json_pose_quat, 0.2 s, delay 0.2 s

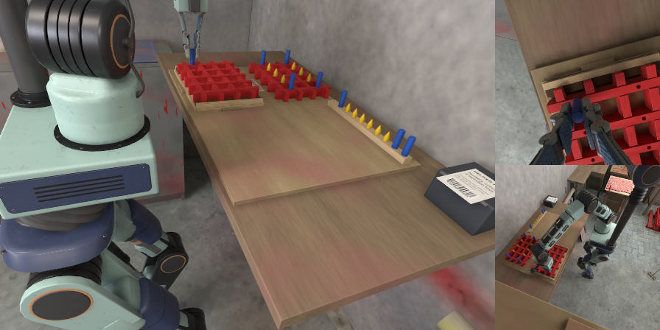R 302 515 956, 1 -1 -100, 100 1 1, 15. Base. Camera 64 -506 1273, 35 73 -59, 93 -36 10
{"arm": {"position": [0.302, 0.515, 0.956], "rotation": [0.006, 0.704, 0.710, 0.002], "gripper": 0.015}, "base": [0.000, 0.000, 0.000]}

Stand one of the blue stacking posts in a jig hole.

{"arm": {"position": [0.302, 0.515, 0.955], "rotation": [0.006, 0.704, 0.710, 0.001], "gripper": 0.025}}
